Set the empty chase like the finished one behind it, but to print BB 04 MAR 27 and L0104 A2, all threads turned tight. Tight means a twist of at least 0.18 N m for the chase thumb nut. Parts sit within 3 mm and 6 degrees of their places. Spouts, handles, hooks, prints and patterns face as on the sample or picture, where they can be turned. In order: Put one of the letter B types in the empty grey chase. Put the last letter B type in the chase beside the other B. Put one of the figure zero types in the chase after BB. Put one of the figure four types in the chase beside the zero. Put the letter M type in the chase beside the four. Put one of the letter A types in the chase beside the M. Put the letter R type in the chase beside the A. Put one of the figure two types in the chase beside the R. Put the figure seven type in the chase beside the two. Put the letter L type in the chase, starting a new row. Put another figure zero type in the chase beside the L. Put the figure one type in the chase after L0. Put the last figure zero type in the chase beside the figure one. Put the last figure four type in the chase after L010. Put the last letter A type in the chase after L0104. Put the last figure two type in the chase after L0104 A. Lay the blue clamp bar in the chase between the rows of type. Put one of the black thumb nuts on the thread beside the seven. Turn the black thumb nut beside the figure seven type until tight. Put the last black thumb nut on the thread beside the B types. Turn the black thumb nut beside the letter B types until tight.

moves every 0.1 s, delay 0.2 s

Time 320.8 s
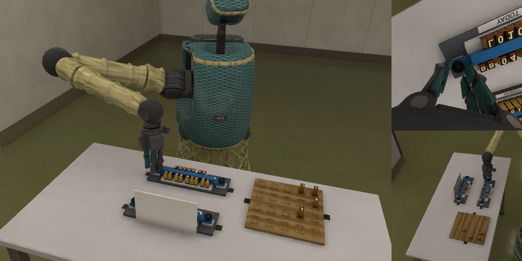C529 R466694524500600500564500424031e365614587

R506500498499455500500
R504500500500468500493
R500500500500496500500
R498500500500524500493
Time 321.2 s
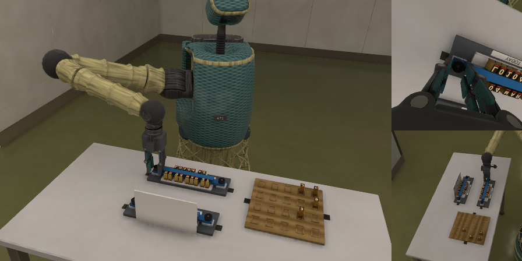C529 R468694523500600500599500484031e366615585

R496500502500542500500
R495500503500550500500
R496500504500553500500e497501505
R497500505501553499500e497501506
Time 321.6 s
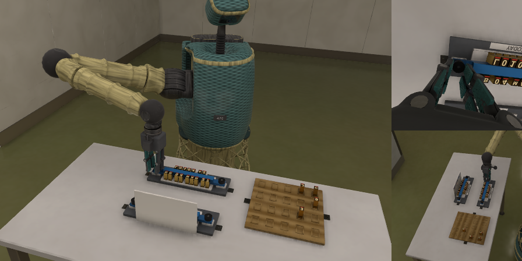C529 R467694523500600500585500448025e366614586

R498500505501552499500e498498506
R499500505500551500500
R500500506500551500500
R501500505500551499500
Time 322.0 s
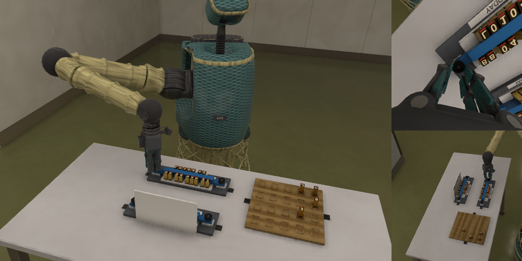C529 R465694525500600500524500403025e365614588

R502500505500550499500
R504500505501550500500
R505500504501551500500e502492499
R505500503500551499500e503494499
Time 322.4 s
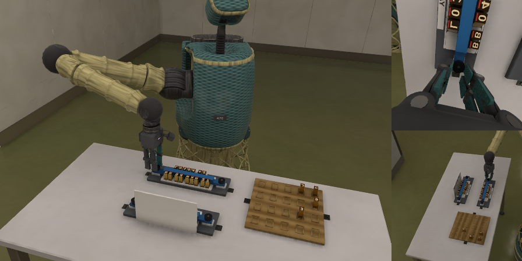C529 R465694528500600500451500413025e365611590

R506500503500550499500e504493498
R506500501501550499500e506490497
R507500500501550499500
R507500499500549499500
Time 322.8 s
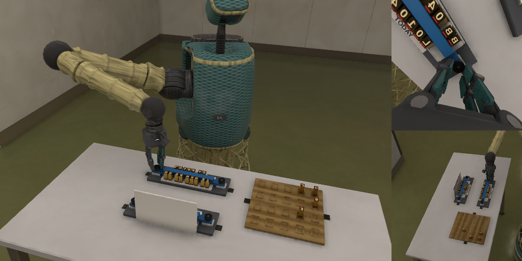C529 R467694529499600500405499470025e367607589

R506500499500543499500
R505500498500533499500
R503500499500518499500
hold
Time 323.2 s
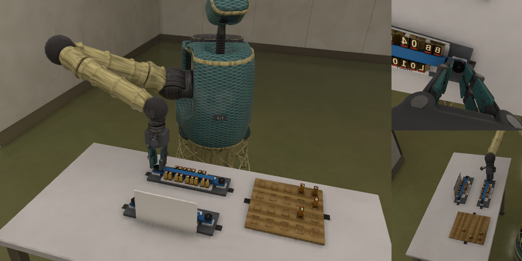C529 R469694529499600501407499537025e370601588

hold
R499500500499485500510
R497500501499470500506e492513503
R496500501500459500500
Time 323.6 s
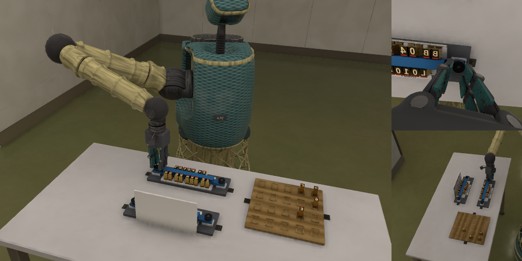C529 R470694529500600500410499543025e371600588

R495500500500452500500
R495500499500450500500
R495500499500449500500
R496500497500449500500
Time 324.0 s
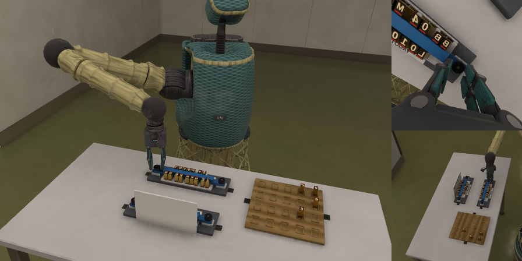C529 R468694529500600500402500481031e368605589

R496500496500449500500e495512500
R497499496499450501500e496512499
R498500495499450501500
R499500495500450501500
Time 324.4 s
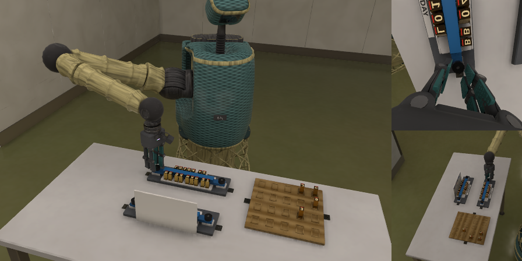C529 R466694528500600500442501419031e365610590

R500500494500450500500
R501499494500450500500
R502499495500449501500
R503500495499448501500
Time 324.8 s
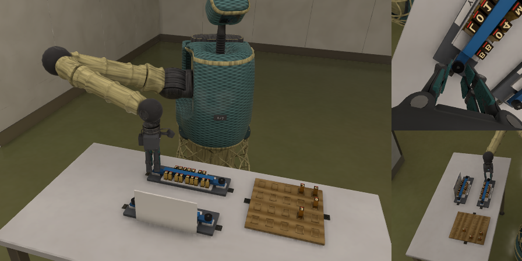C529 R465694525500600500512500401031e365613589

R504500495499448500500
R505500496500447500500e500506494
R506500497500449501500
R506500498500455501500
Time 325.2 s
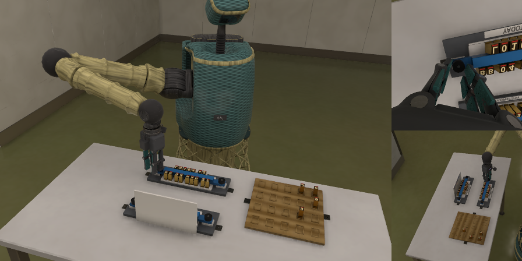C529 R466694523500600500578500438031e365614587

R504499500500468500493
R501500501500497500500
R497500501500524500490
R496500502500542500500
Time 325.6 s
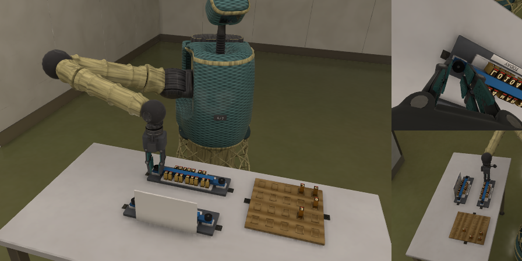C529 R468694523500600500599500488025e366615584

R495500503500550500500
R496500504500552499500e497500507
R497500504500552499500e497501507
R498500505500552499500e498499506
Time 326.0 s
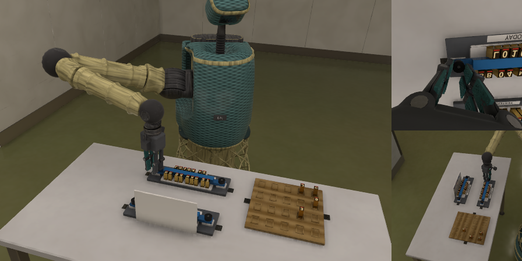C529 R466694524500600500573500432025e366614586

R499500505500551500500e499496505
R500500506500551500500e500496504
R501500506500551500500
R502500505501551499500
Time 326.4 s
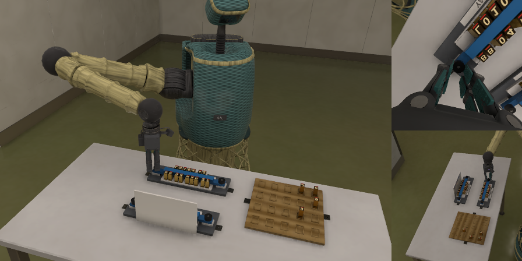C529 R465694526500600500506500400025e365613589

R504500505501551499500
R504500504500552499500
R505500504500551499500e503493500
R506500503501551500500e504492497
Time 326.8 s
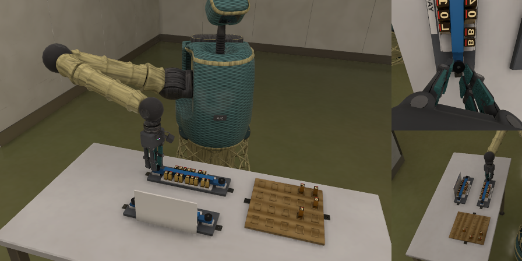C529 R466694528500600500435500424024e365610590

R506500502501551500500
R507500501500551499500
R507500500500550499500
R506500499500544499500
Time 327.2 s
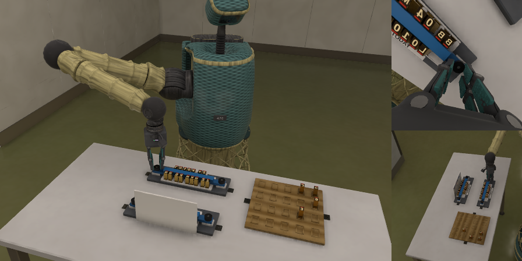C529 R468694529500600500400500490024e367606589

R504500499500531499510
R501500500500503499504
R498500501500476500506
R496500501500459500500e492514502
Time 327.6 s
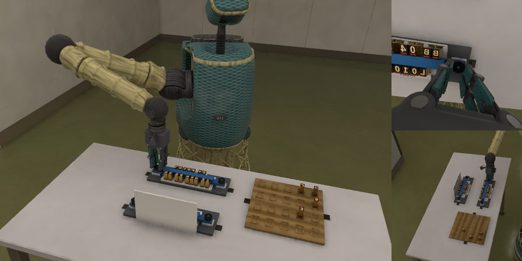C529 R470694529500600500410500543031e370601588

R495500500500452500500e490517503
R495500499500449500500e492515503
R495500499500449501500e494512502
R496500498500449501500
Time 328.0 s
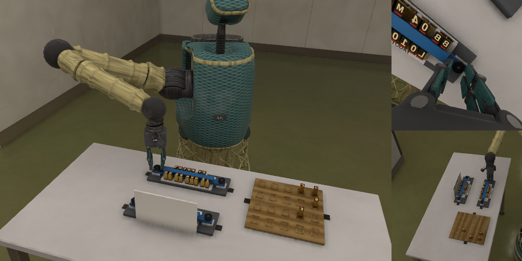C529 R468694529500600500401500483031e368606589

R496500496499449500500
R496500495499449500500
R497500495500449501500
R499499494500449501500
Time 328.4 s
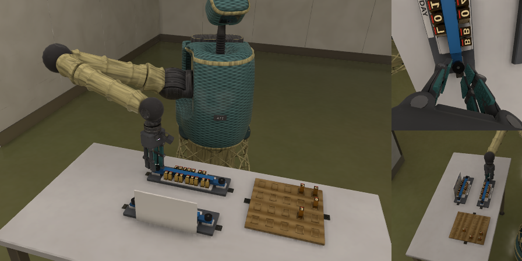C529 R466694528500600500441500419031e365610590

R501499494500449501500
R501500495500449500500
R502500495500449500500e499507495
R503500495499449500500e501507494
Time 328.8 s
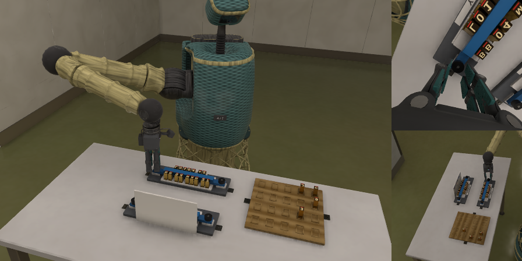C529 R465694525500600500513500401031e365612589

R504500495499449501500e502504493
R505500496499448501500
R506500497500448500500
R506499498500455500500
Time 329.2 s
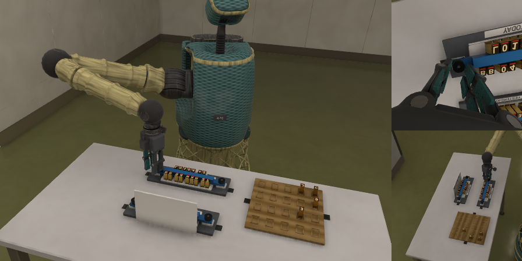C529 R466694523500600500578500438031e365615586

R504499499500468500494
R501500501500496500500
R498500501500524500488
R496500502500542500500
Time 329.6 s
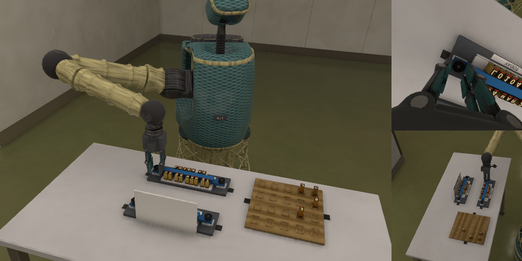C529 R468694522500600500599500488028e366615584

R496500503500550500500
R496500504500552500500e497500506
R497500505500553499500
R498500506500552499500
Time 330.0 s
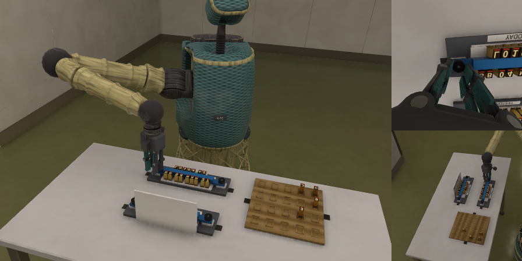C529 R466694523500600500573500432025e366614586

R500500506500551499500
R501500506501551499500
R502500506501551499500
R503500505500550499500e501496502
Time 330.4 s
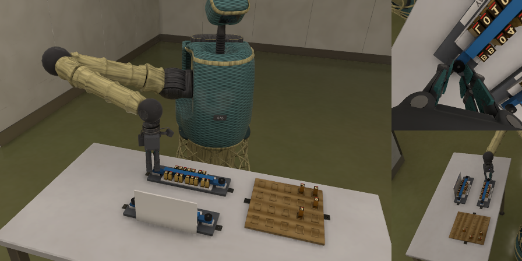C529 R465694526500600500505500400025e365613589

R504500505501550500500e502496499
R505500504501551499500
R506500503500550499500
R506500502500550499500
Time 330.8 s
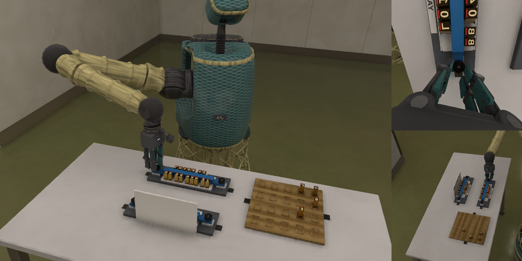C529 R466694528499600500435500424025e365611590

R507500501500551499500
R507500500500551499500
R507500499500549499500
R506500498500543499500e506492496
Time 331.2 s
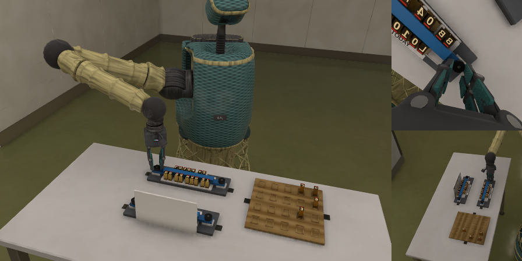C529 R468694530499600500401499489025e367606589

R504500498500533499500
R503500498500518499500
hold
hold
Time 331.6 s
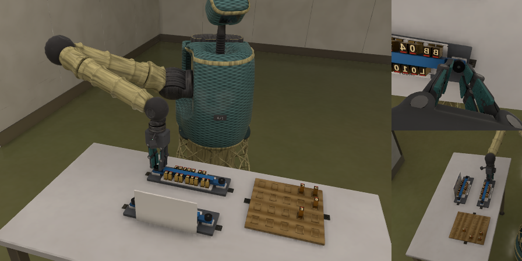C529 R470694529499600500410499544025e370602588

R499500500500485499510
R497500500500469500506
R496500500499458500500
R495500500499452500500
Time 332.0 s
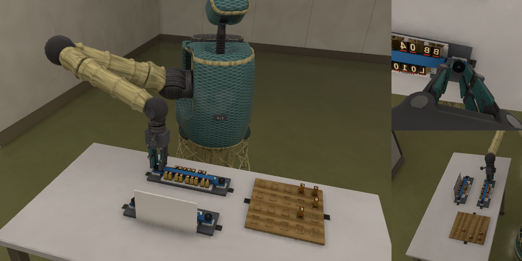C529 R469694529500600500405500533030e370602588

R495499500500450500500
R495499498500450500500e494514502
R496500497500449500500e494514501
R496501496500449501500e495512499
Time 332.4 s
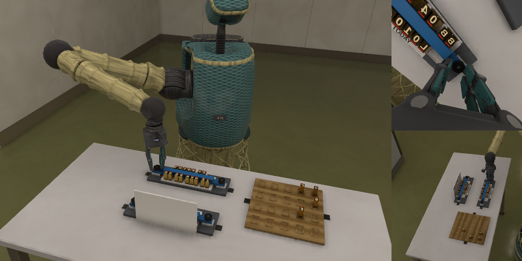C529 R467694529500600500407500464031e367606589

R496500496499449501500e498509499
R498500495499449500500
R499499495500449500500
R500500494500450501500
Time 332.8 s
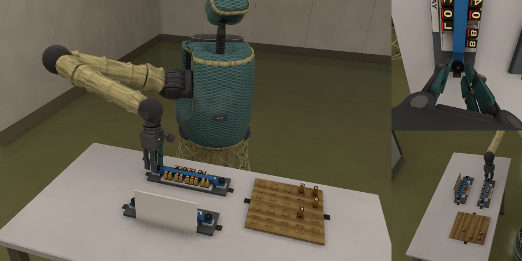C529 R465695527500600500458500409031e365612590

R501500494500450501500
R502499495500449501500
R503499495499448500500
R505500495499448500500e501506494
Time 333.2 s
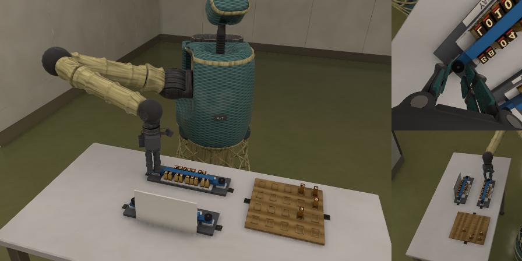C529 R465694525500600500531500405031e365613588

R505500496500447500500e501506493
R506500497500448501500e502503492
R506500498499455501500
R504500500500469500493
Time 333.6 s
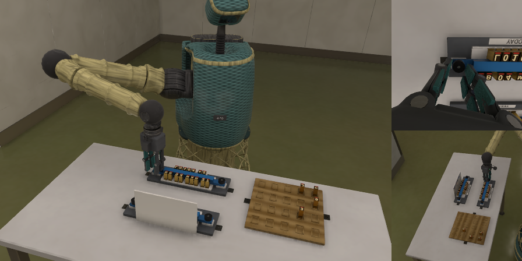C529 R467694523500600500589500455031e365615586

R500500500500497500500
R497500501500524500489
R496500502500542500500
R495500503500550499500
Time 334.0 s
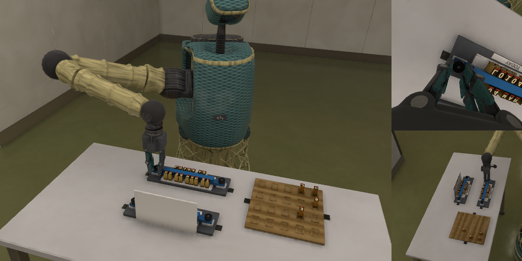C529 R468694523500600500598500479025e366615584

R496500504500552499500
R497500505500552500500
R498500505501551500500e498499505
R499500505501551499500e499501504
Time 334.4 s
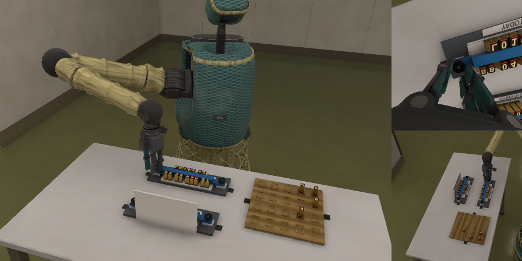C529 R465695524500600500559500419025e365614587

R500500506501551499500
R502500506500551500500
R503500505501551500500
R504500505501551499500
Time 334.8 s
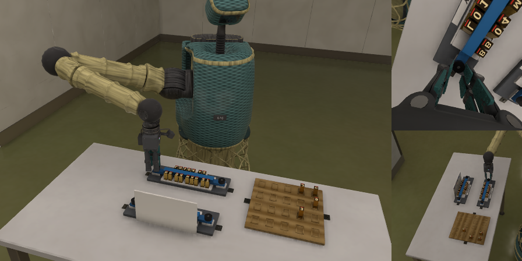C529 R465695527500600500486500401025e364613589

R505500504500551499500
R505500503500551499500e504493499
R506500503501551499500e504493498
R506500502501551499500e506490497
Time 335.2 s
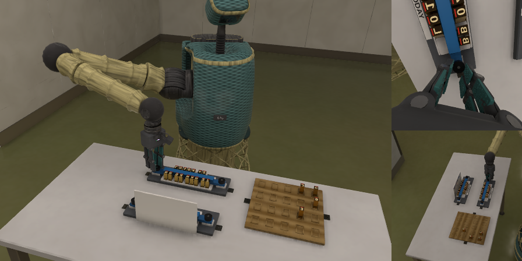C529 R466695529500600500422500438025e366609590

R507500500500552500500e506488496
R507500500500550500500
R506500499500544499500
R504500499500531499510
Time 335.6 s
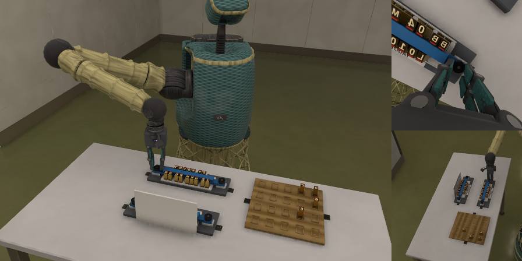C529 R469695529500600500400500510025e368605589

R501500500500503500503
R498499501500476500503
R496500501500459500500
R495500500500452500500
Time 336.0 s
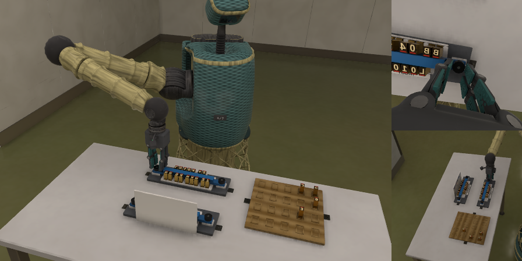C529 R469695529500600500406500534027e370602588

R495500499500450500500
R495499498500449500500e492515503
R495500498499448501500e493515502
R496500496499448501500
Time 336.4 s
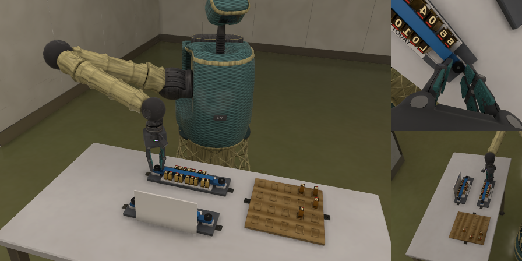C529 R467695529500600500406500465031e367606589

R497500496500449500500
R498500495500449500500
R499500495500449501500
R500500494500449501500
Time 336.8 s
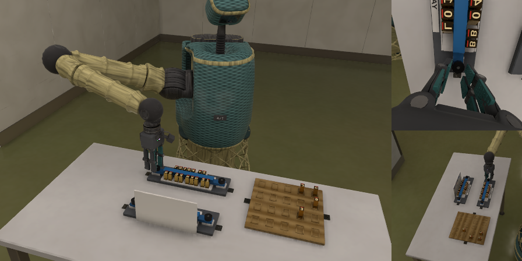C529 R465695527501600500457500410031e365612590

R501499494500449501500
R502499494499449500500e500507495
R503500495499449500500e501507494
R504500496500449500500e502504494
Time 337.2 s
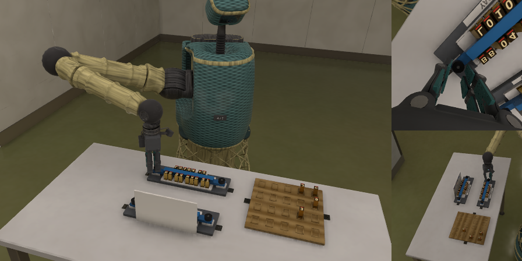C529 R465694525500600500532500405031e365613588

R505500496500448501500e503503492
R506499497499449501500e503502493
R506500498499455500500
R504500499500468500494
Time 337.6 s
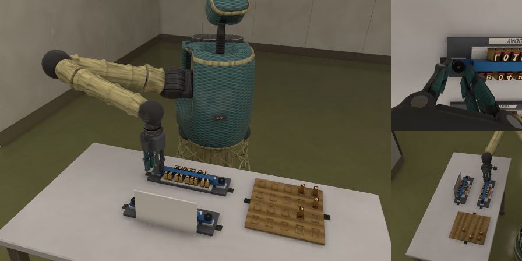C529 R467695523500600500589500454031e366615585

R500500500500496500500
R498500501500523500490
R496500502500541500500
R496500503500550500500
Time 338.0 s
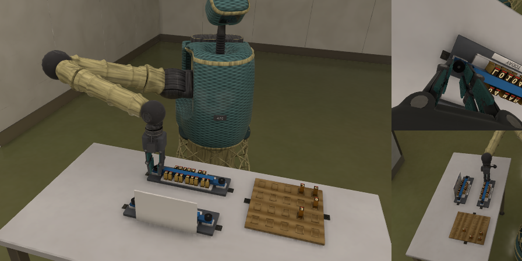C529 R468695523500600500598500479025e366615584

R496500504500553499500
R497500505500553499500
R498499506501552499500e498501505
R500499506501551499500
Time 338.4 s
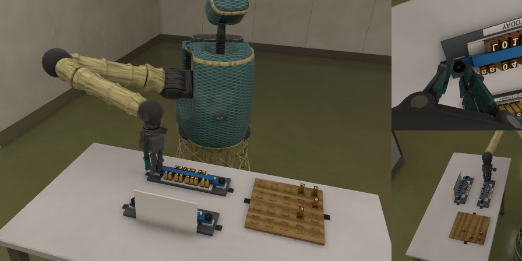C529 R465695524500600500559500419024e365614587

R501499506500551499500
R502499506500551500500
R503499505501551499500
R504500504501550499500
